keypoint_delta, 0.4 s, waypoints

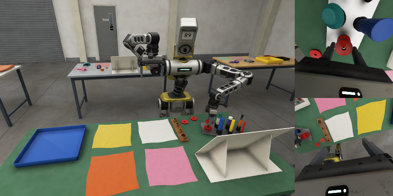R 30 304 922, 0 100 0, -99 0 -11, 110. L 459 662 967, 0 100 0, -24 0 -97, 54. Base. Camera 738, 0 44 90, 100 -1 0

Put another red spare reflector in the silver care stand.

L500510500502500510497500490 B500500500
